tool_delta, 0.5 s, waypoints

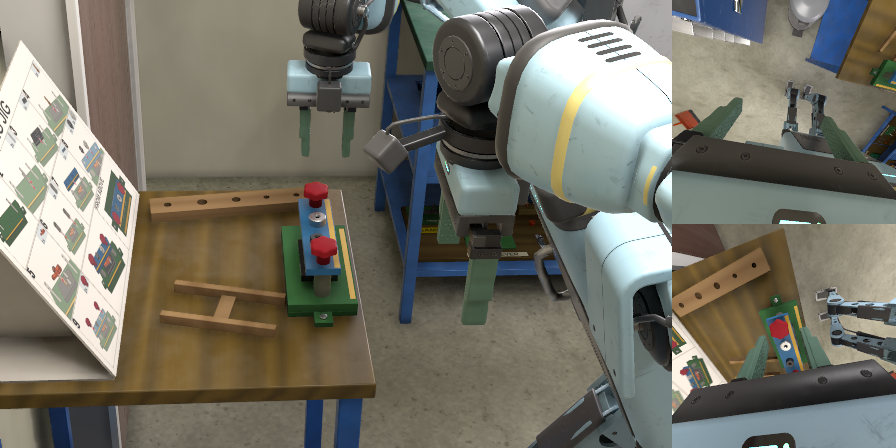R 18 711 1258, 0 100 0, 100 0 3, 45. L 137 541 744, 0 100 0, -9 0 100, 110. Base. Camera 876, 3 56 83, 100 -5 0

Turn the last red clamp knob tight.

R539544456500500490500 L499500500500500500500
